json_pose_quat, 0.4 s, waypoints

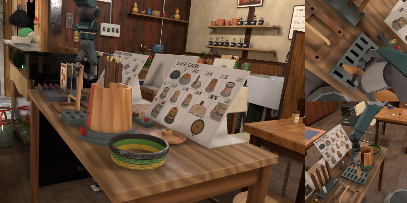R 347 417 187, -60 -16 -78, 76 18 -62, 5, tips 19 56 117, 23 75 98, 5 78 104. Base. Camera 360 -691 323, 26 94 -20, 96 -25 9
{"arm": {"position": [0.347, 0.417, 0.187], "rotation": [0.195, -0.584, -0.742, 0.264], "gripper": 0.005, "thumb": [0.019, 0.056, 0.117], "index": [0.023, 0.075, 0.098], "middle": [0.005, 0.078, 0.104]}, "base": [0.000, 0.000, 0.000]}

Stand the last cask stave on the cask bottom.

{"arm": {"position": [0.372, 0.383, 0.215], "rotation": [0.245, -0.743, -0.586, 0.212], "gripper": 0.000, "thumb": [0.020, 0.062, 0.114], "index": [0.023, 0.074, 0.099], "middle": [0.005, 0.077, 0.104]}}
